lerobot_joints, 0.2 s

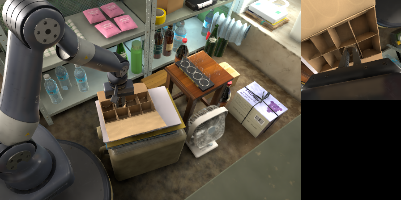R joints -6 37 100 0 43 -57, 459 40 502, -1 -1 -100, -89 46 0, 14. Torso joints 132. Base. Camera 149 -454 1298, 42 43 -80, 75 -65 5
{"j1.pos": -5.7, "j2.pos": 37.4, "j3.pos": 100.1, "j4.pos": -0.3, "j5.pos": 43.0, "j6.pos": -56.6, "grip.pos": 13, "t1.pos": 131.5, "forward.pos": 0.0, "left.pos": 0.0, "turn_left.pos": 0.0}

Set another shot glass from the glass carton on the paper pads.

{"j1.pos": -5.7, "j2.pos": 37.3, "j3.pos": 100.1, "j4.pos": -0.3, "j5.pos": 43.1, "j6.pos": -56.7, "grip.pos": 16, "t1.pos": 131.6, "forward.pos": 0.1, "left.pos": 0.0, "turn_left.pos": 0.0}
